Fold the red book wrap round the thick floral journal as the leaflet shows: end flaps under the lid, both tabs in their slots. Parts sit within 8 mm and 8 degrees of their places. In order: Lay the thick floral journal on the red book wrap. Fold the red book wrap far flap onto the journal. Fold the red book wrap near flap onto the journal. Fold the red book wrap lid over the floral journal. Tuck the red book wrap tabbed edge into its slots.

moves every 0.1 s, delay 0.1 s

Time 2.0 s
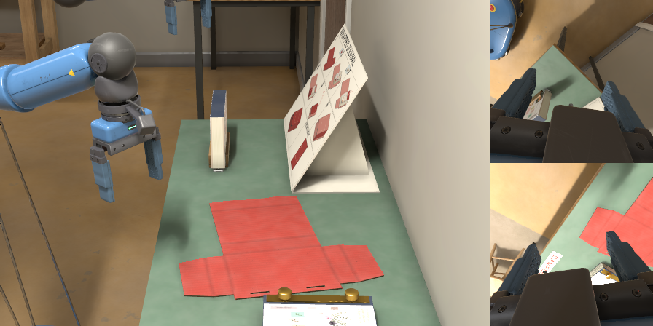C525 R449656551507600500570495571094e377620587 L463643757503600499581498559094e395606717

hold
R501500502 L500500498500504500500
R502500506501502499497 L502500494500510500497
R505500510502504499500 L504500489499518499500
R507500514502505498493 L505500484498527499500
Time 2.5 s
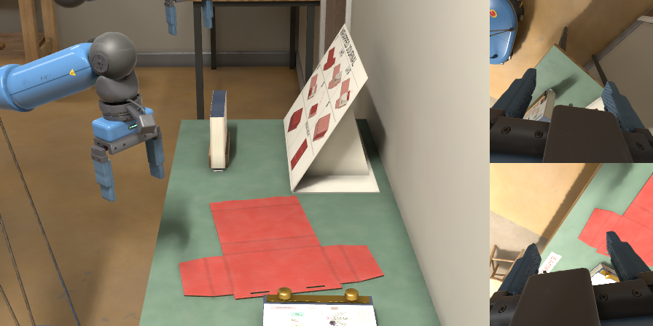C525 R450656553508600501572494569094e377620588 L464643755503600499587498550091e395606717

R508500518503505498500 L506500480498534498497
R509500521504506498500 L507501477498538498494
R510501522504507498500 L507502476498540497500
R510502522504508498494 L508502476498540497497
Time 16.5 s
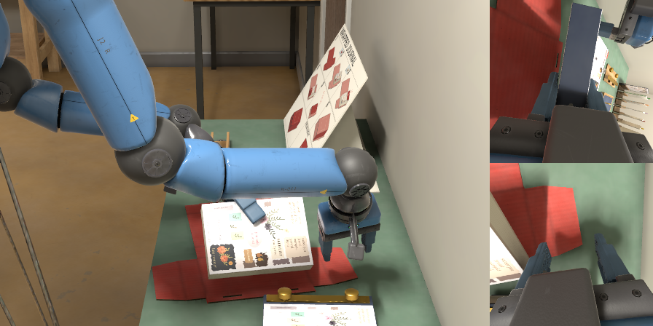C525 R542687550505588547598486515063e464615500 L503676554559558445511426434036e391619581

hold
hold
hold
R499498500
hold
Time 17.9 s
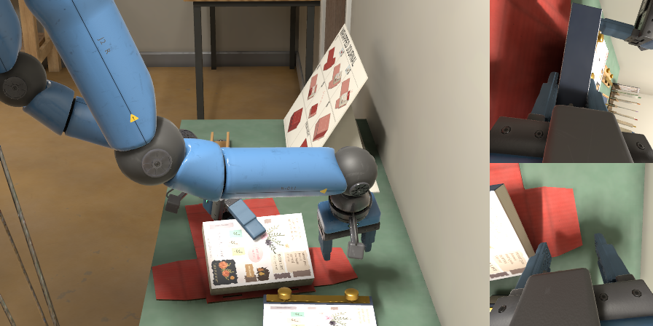C525 R541687550505588547598486515063e464615500 L503685556561550438509418443036e398617582

hold
hold
L499500500500500500512
L499502501
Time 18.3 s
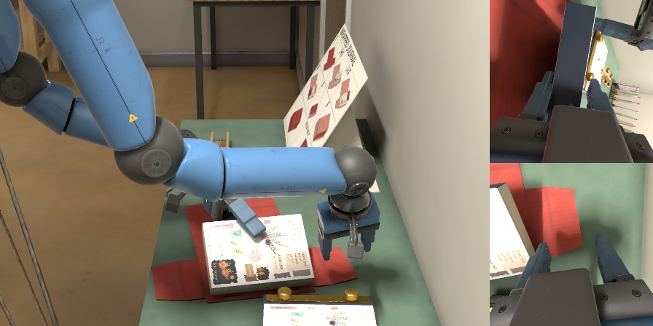C525 R541687550505588547598486515063e464615500 L503685556561550438509418443048e398617582

L499504503500500500509
L498505504
L498506505
L498506507
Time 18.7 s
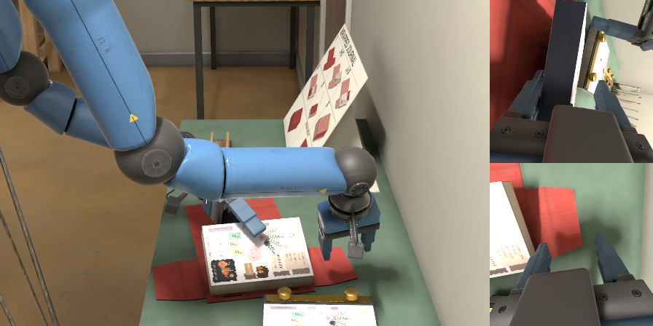C525 R541687550505588547598486515063e464615500 L503686557561550438509418443070e398617583

L498505510
L498503514
L497501517
L496500520
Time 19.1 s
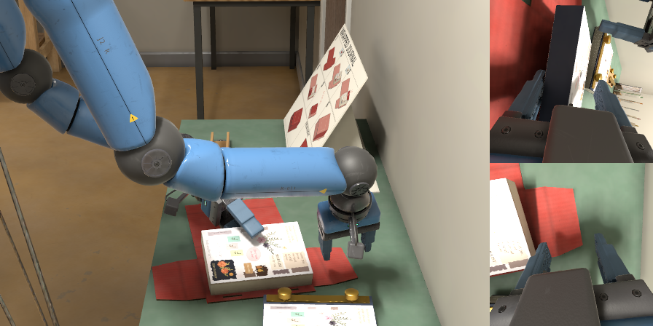C525 R541687550505588547598486515063e464615500 L502689561561550438509418443070e400616585

L495499522501500501463
L495494520504501502500
L493490516509502504460
L492492507513503505460
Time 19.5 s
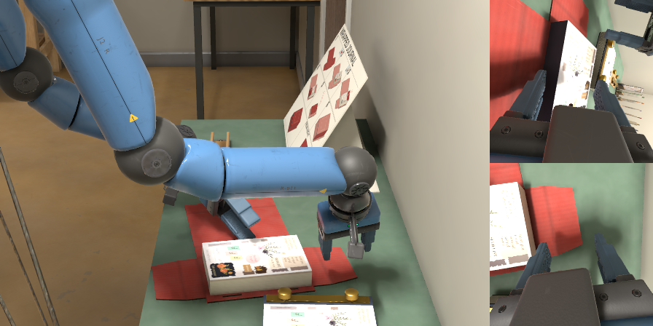C525 R541687550505588547598486515063e464615500 L500688570560552439510420441062e399616587

R500501501500500501500 L492495499515503506463
R499505503499500504500 L493496495516503507500
R499510505498500508500 L493496494516503507482
R499515507498499511500 L495498489515503507500
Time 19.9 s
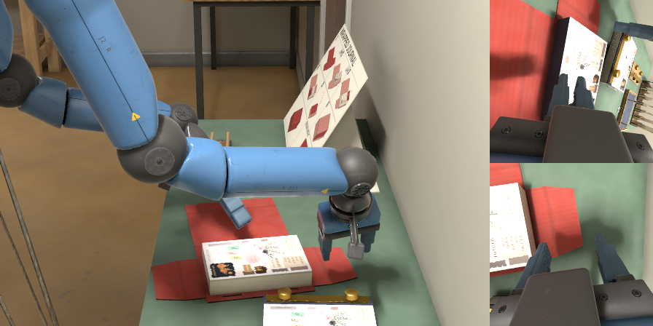C525 R541688551503588547598489515063e466615501 L497685571552569450513436424010e393618584

R499517509498499512500 L498501481514503506500
R499517507498500510500 L502506471509502503500
R499515504499500507500 L504511466
R498512502 L503516476
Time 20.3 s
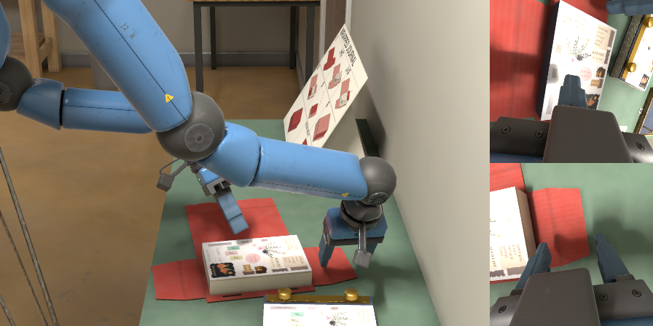C525 R541695554488589544599505516063e480608506 L496686563544582463515453413000e392618580

R499509500499500501500 L501517490
R499505500 L499511498
R499502500500500500500
R500501500
